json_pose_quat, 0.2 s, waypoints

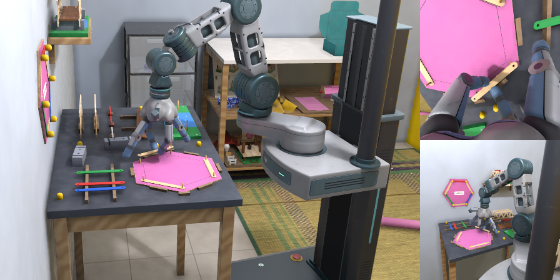R 508 -85 818, 3 1 -100, 37 -93 0, 10, tips 0 -14 157, 112 0 148, 0 14 158, -112 0 148. Camera 903 1321 1442, -34 -86 -38, -93 35 4
{"arm": {"position": [0.508, -0.085, 0.818], "rotation": [0.004, -0.982, -0.190, -0.017], "gripper": 0.010, "thumb": [0.000, -0.014, 0.157], "index": [0.112, 0.000, 0.148], "middle": [0.000, 0.014, 0.158], "ring": [-0.112, 0.000, 0.148]}}

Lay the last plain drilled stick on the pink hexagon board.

{"arm": {"position": [0.509, -0.086, 0.814], "rotation": [0.002, -0.982, -0.187, -0.008], "gripper": 0.000, "thumb": [0.000, -0.011, 0.156], "middle": [0.000, 0.008, 0.155]}}
